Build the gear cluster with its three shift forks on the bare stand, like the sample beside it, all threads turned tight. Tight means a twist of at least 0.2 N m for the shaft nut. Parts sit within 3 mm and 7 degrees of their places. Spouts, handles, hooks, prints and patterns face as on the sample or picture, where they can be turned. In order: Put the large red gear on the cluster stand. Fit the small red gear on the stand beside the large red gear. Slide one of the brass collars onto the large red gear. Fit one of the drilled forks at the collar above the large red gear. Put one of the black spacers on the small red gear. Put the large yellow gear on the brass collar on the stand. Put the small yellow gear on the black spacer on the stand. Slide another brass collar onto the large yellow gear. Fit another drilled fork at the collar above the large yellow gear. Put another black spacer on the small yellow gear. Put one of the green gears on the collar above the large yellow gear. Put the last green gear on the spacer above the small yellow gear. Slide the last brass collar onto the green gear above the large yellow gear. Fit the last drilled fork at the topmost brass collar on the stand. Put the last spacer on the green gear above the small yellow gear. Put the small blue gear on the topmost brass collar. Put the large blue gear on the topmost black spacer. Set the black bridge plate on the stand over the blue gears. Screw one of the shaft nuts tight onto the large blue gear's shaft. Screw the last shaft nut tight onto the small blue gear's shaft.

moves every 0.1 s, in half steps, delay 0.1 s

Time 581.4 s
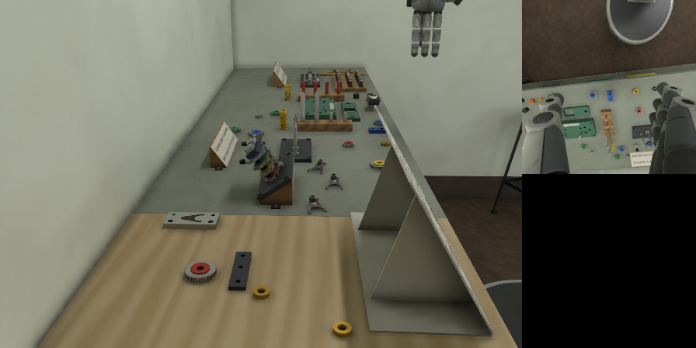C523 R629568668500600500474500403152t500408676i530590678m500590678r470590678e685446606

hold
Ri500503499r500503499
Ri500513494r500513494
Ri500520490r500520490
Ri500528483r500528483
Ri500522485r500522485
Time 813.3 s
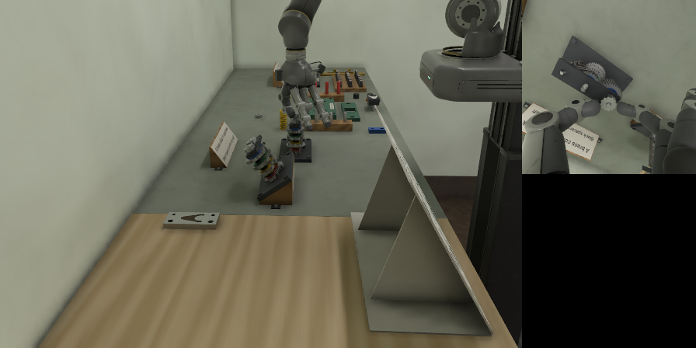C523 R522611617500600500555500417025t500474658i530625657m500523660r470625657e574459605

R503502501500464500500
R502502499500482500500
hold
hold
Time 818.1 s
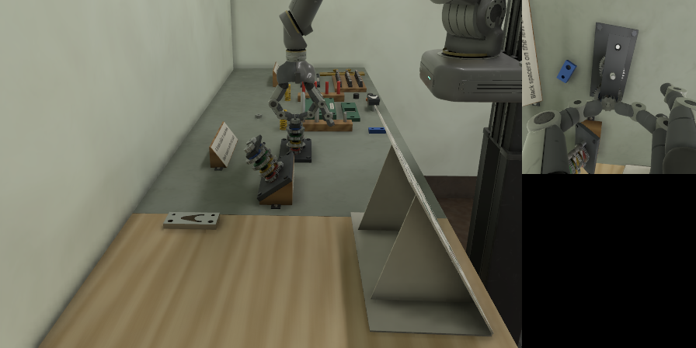C523 R522612617500600500600500501018t500477659i530595676m500518661r470600674e553485543

R500502500500540500500
R501502497500536500500
R502502499500524500500
R500502500500512500500
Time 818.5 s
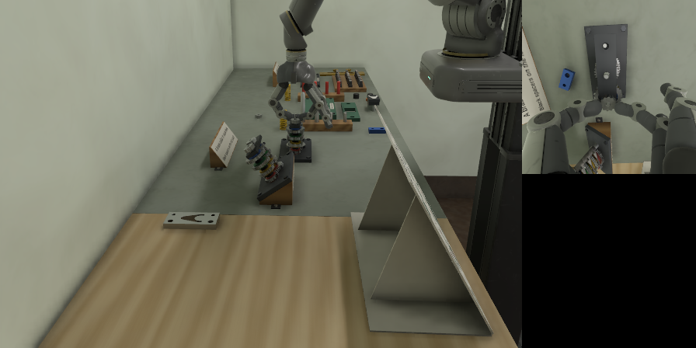C523 R522612617500600500598500478019t500477659i530595676m500519661r470600674e552488541

hold
hold
Rt500509495m500485492r500499500
R500498500t500501500m500499500r500499500
R500484500t500498500m500501500r500501500
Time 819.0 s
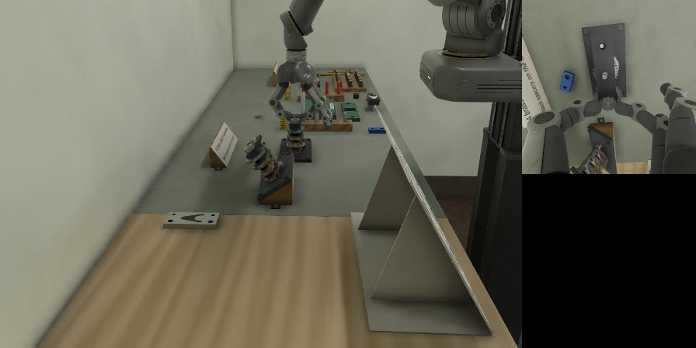C523 R522612617500600500597500476019t500476659i530595676m500519661r470599675e552488540

R500466500t500497500m500503500r500501500
R502452499500496500500t500494500i500505497m500507500r500505497
R503446501499492498500t500496499i500516492m500506499r500513492
R501458502499492498500t500498499i500517491r500514491
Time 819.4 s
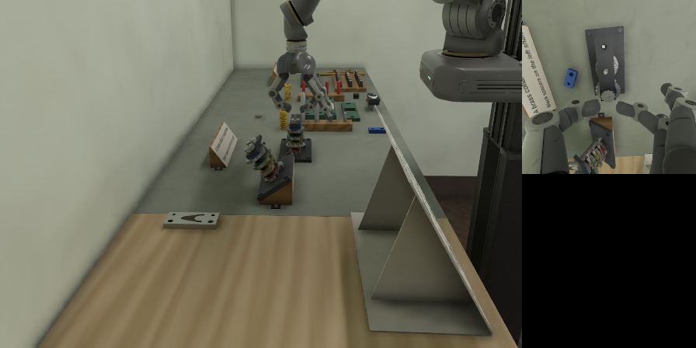C523 R522602617500600500598500479028t500472659i530600673m500524661r470605672e557482540

R498474501i500520487r500514490
R500488500500498500500i500514489r500511492
R500498500i500512491r500510492
Rt500501500r500507494
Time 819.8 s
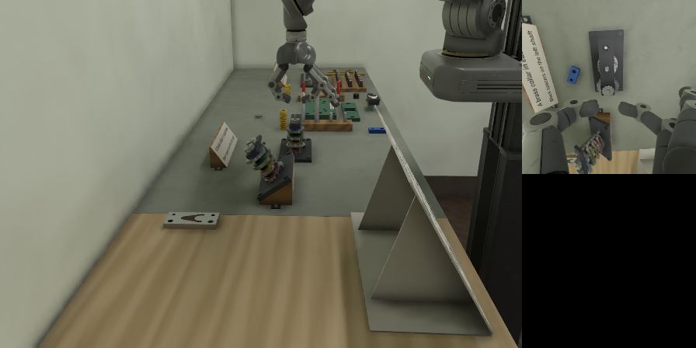C523 R522599617500600500598500481030t500472658i530621660m500525660r470621661e558480540

Ri500504497
Rr500502498 B499500499
B493500493
B480500480
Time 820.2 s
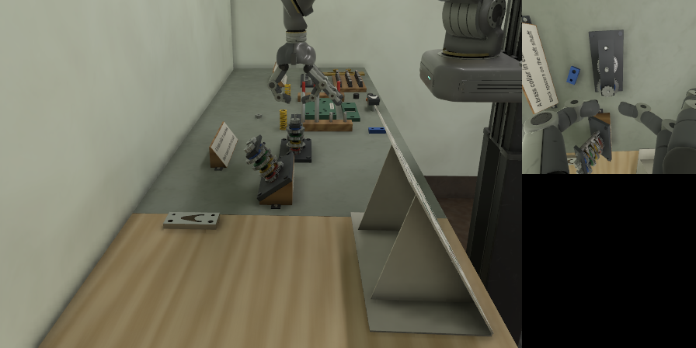C523 R523599618500600500598500481029t500473658i530625657m500525660r470624657e559480540

R505498502 B466501465
B455502452
B447503444
R500500500 B442503441
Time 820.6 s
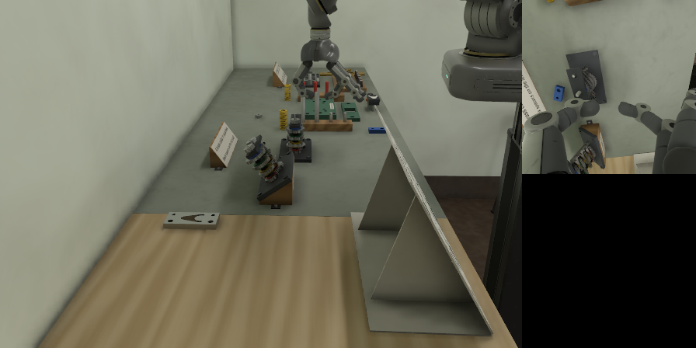C523 R549599631500600500594500467029t500473658i530625657m500525660r470624657e573480549

B441503440
B444503442
B450502448
B459502458
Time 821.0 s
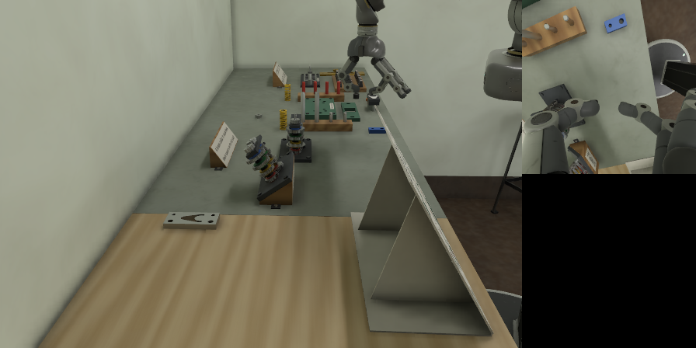C523 R585599641500600500587500451029t500473658i530625657m500525660r470624657e594480557

B472501470
B486501486
R494502500 B500500494
B514500490
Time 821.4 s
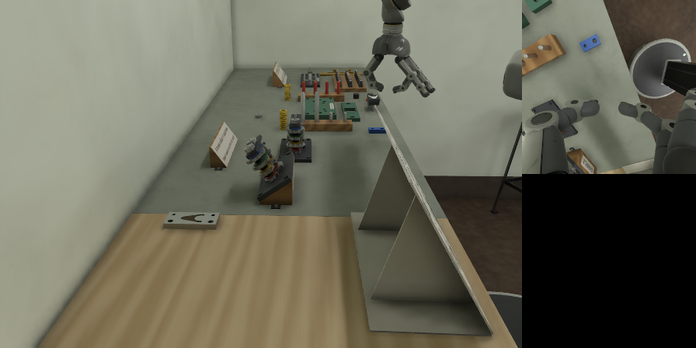C523 R596599643499600500584500446029t500473658i530625657m500525660r470624657e600480558

B528500480
B539499470
B549499461
B556498458
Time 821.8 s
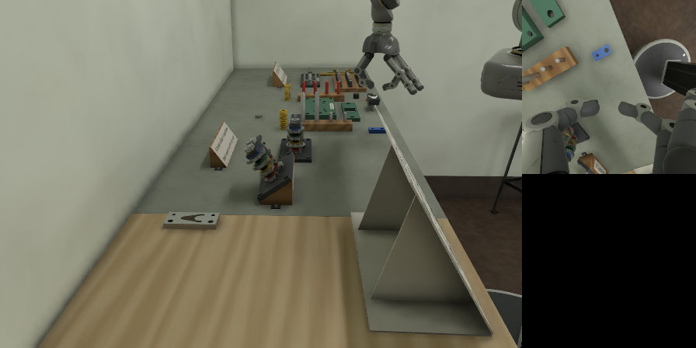C523 R589599659500600500580500440029t500473658i530625657m500525660r470624657e586480574

R501500502 B560498455
B561497455
B560497456
B555498461
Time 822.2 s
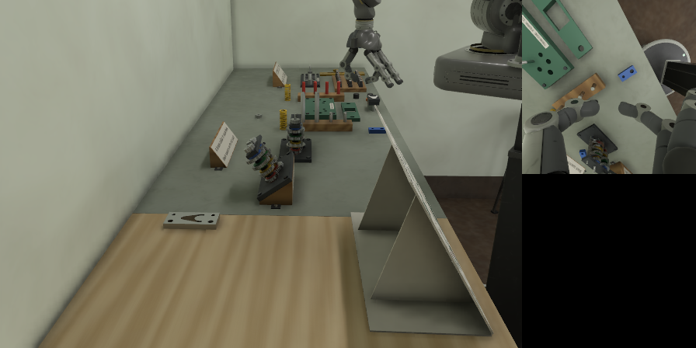C523 R581599687500600500571500429029t500473658i530625657m500525660r470624657e567480603

B547498468
B538499473
B526499482
R499500496 B512500491
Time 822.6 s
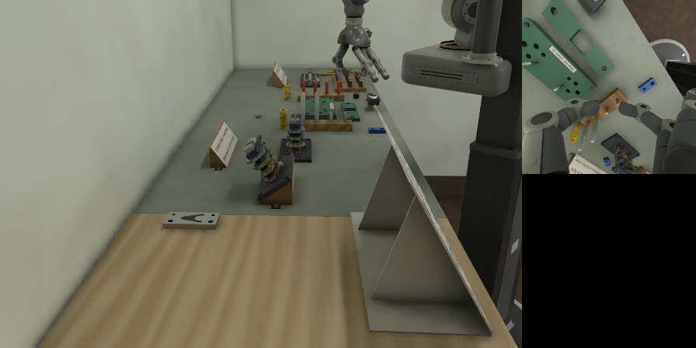C523 R578599706500600499565500424029t500473658i530625657m500525660r470624657e557480623

R500498496
hold
hold
hold
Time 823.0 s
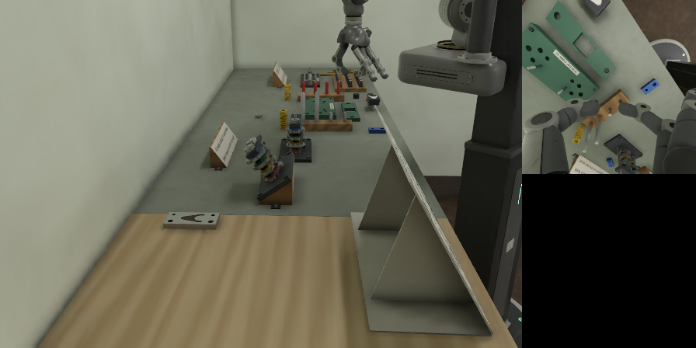C523 R578599706500600500564500423029t500473658i530625657m500525660r470624657e557480623

R490504502500496500500t500495500m500505500
R478506504500490500500
R461514511500484500500
R446520515500478500500
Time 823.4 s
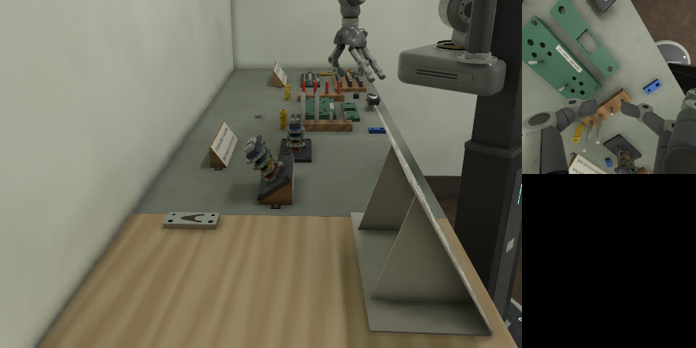C523 R573601707500600500570500428037t500469658i530625657m500530660r470624657e556481624

R431524516500472500500
R423528517500466500500
R417530519501466502500
R418530521501466502500
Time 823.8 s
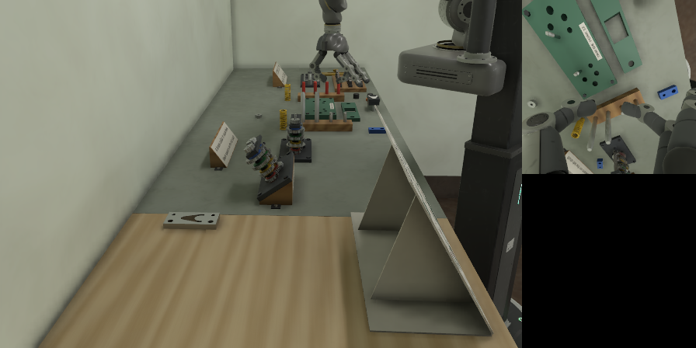C523 R556607711500600499585499447038t500468658i530625657m500530660r470624657e553487626

R420528521501466502500
R419530519501466502500
R417530519501466502500
R417530519501464502500
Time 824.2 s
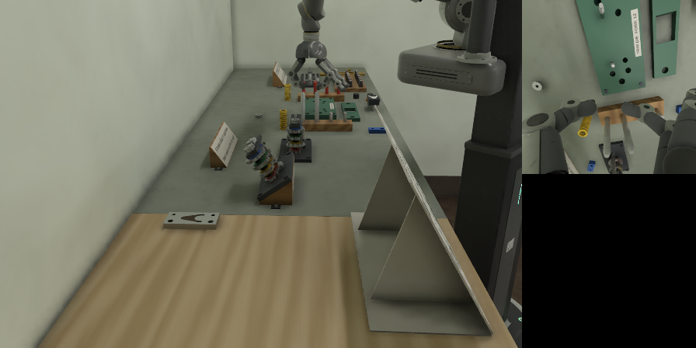C523 R538613715501600499596499471038t500468658i530625657m500530660r470624657e550495631

R418528521501464502500
R418528521503466501500
R417530519501466502500
R417530519501466502500
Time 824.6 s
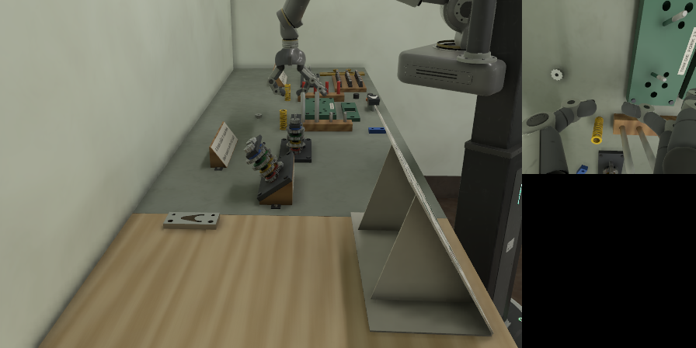C523 R520620720501600499600499498038t500468658i530625657m500530660r470624657e548505638

R418530521501466502500
R419530519501466502500
R424528519501468504500
R432530518501472504500
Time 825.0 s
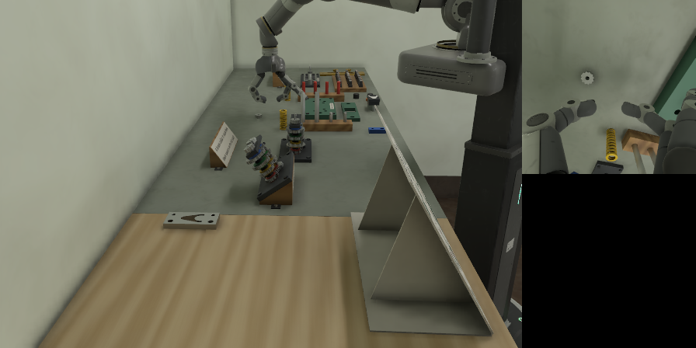C523 R502627724501600499597499524038t500468658i530625657m500530660r470624657e548519646

R448534514501478502500
R463538510501484502500
R479532506
R493522503501498502500
